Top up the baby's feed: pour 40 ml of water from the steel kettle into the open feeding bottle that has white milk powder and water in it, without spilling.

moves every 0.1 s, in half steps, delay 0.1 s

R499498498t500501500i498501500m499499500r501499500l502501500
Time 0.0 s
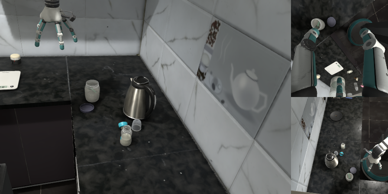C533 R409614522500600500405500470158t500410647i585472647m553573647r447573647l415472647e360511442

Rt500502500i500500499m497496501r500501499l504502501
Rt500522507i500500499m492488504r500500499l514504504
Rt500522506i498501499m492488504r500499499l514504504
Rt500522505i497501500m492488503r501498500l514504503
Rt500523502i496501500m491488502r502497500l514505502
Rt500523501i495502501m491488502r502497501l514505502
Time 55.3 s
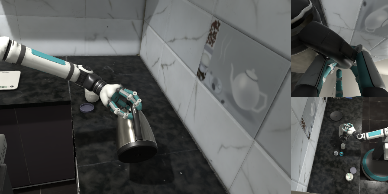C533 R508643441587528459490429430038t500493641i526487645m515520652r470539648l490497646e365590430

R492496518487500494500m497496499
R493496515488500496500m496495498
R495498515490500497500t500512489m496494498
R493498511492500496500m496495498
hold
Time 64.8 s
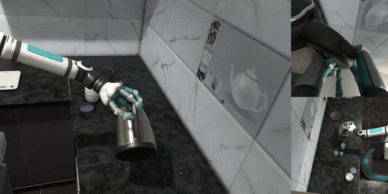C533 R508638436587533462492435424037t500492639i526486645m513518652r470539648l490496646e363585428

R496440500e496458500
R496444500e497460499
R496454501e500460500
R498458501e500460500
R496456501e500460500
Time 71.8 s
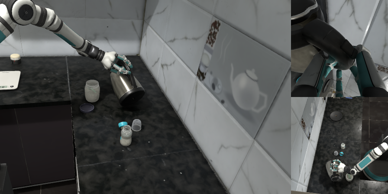C533 R495658555592539506532436430036t500492638i526487645m512516651r470539648l491497646e390573483

R498502494
R503496490503500501500
R508492482506500504500
R514490475510500509500
R520490469512500510500
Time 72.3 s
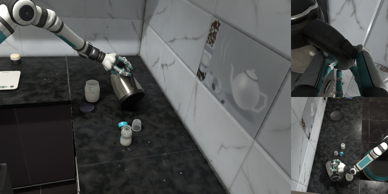C533 R496659554591540507533438428036t500493638i526487645m512516651r470539648l491497646e391573482

R523490466514500510500
R522490466515498511500
R522492466515498511500
R522492466513500512500
R522494468513500512500
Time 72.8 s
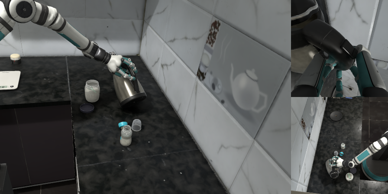C533 R502659546586549514539453421035t500493638i526487645m512516651r470539648l491498646e394567475

R522496468515500511500
R522496466515500511500
R522500466512500510500
R518500474510500509500
R512498481509500507500
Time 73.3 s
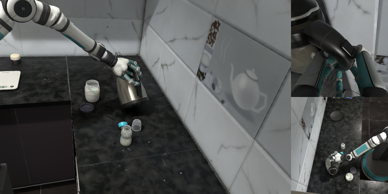C533 R509659538580556521544469416035t500494637i526487645m512516651r470539648l491499646e398564468

hold
R500496494
hold
hold
R502498489503500503500
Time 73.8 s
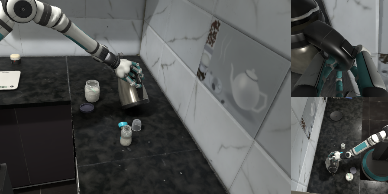C533 R511660536578558523545474414035t500494637i526487645m512516651r470540648l491500646e399564467

R509500479509500507500
R518504468513500512500
R526508460516500515500t500509492r501498500
R526512460519500516500t500509491r502495499
R524514461519500516500r503493499
